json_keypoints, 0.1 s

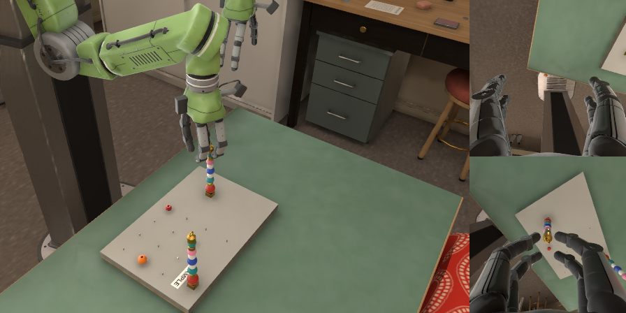R 412 -203 155, 0 0 -100, 75 -66 0, 21, tips 18 -18 147, 18 19 147, -18 18 147, -18 -18 147. L 372 111 223, 0 0 -100, 0 -100 0, 126, tips 18 74 147, 18 -74 147, -18 -74 147, -18 74 147. Base. Camera 699 -861 726, -24 73 -63, 94 34 4
{"right": {"points": [412.6, -203.2, 274.7, 396.9, -189.5, 154.8, 427.8, -217.0, 154.7], "thumb": [18.1, -18.5, 147.0], "index": [18.4, 18.9, 147.0], "middle": [-18.4, 17.9, 146.5], "ring": [-18.4, -18.1, 146.5]}, "left": {"points": [372.1, 111.5, 343.4, 371.9, 38.4, 223.4, 371.9, 184.5, 223.4], "thumb": [18.4, 74.0, 146.6], "index": [18.4, -74.1, 146.5], "middle": [-18.4, -74.1, 146.5], "ring": [-18.4, 74.1, 146.5]}, "base": [0.0, 0.0, 0.000]}

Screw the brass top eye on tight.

{"right": {"points": [419.8, -206.8, 275.3, 399.5, -201.8, 155.4, 439.6, -212.1, 155.3], "thumb": [18.1, -18.6, 147.0], "index": [18.4, 19.2, 146.9], "middle": [-18.4, 18.8, 146.5], "ring": [-18.4, -18.2, 146.5]}, "left": {"points": [372.3, 111.6, 343.2, 372.2, 38.5, 223.3, 372.2, 184.6, 223.2]}, "base": [-0.2, 0.1, 0.000]}
